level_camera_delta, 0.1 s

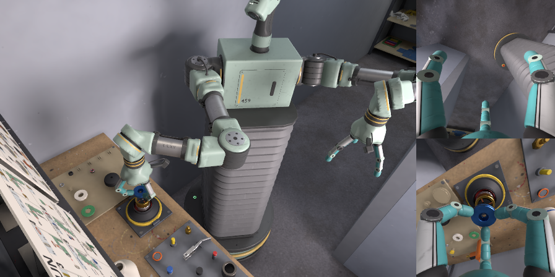R -180 813 578, 0 100 0, -19 0 -98, 40, tips 0 -32 134, 22 13 132, -23 13 132. L 494 668 637, 0 100 0, -99 0 -13, 142, tips 0 82 147, 71 -41 147, -71 -41 147. Base. Camera 929, 4 69 72, 100 -5 0

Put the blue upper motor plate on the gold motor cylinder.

R501509499500500500485t500504498i493497497m508496496 L500500500500500500500 B500500500
